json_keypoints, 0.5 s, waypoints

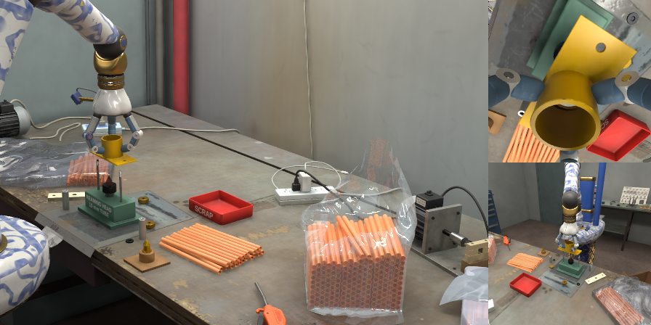R 492 196 163, 0 0 -100, 100 2 0, 41, tips 0 -31 134, 24 13 132, -24 13 132. Base. Camera -387 -1312 718, 61 72 -32, 77 -64 2
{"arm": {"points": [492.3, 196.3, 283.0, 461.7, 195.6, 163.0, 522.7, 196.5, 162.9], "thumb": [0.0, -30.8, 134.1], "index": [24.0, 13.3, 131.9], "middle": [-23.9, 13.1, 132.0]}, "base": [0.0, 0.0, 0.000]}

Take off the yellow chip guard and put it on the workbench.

{"arm": {"points": [564.3, 130.6, 234.6, 540.9, 130.0, 114.7, 587.4, 130.7, 114.6], "thumb": [0.0, -22.8, 130.1], "index": [15.0, 8.3, 127.9], "middle": [-13.7, 7.8, 126.4]}}
